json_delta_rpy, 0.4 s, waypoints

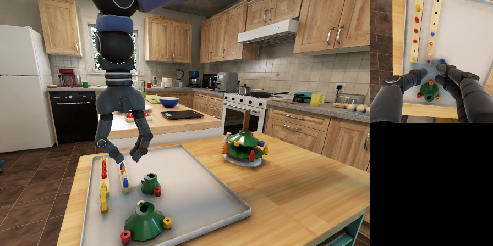R 772 81 116, 0 -4 -100, -24 -97 4, 17, tips 0 -21 177, 15 19 178, -15 19 178. Base. Camera 370 261 318, 69 -67 -26, -69 -72 3

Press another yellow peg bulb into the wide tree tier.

{"arm": {"position": {"x": 15.2, "y": 59.4, "z": -26.8}, "rotation": {"roll": 0.1, "pitch": -0.6, "yaw": 0.8}, "grip": 0.12, "thumb": {"thumb_x": 0.0, "thumb_y": -0.3, "thumb_z": 0.1}, "index": {"index_x": 0.0, "index_y": 0.4, "index_z": 0.1}, "middle": {"middle_x": 0.0, "middle_y": 0.4, "middle_z": 0.1}}}
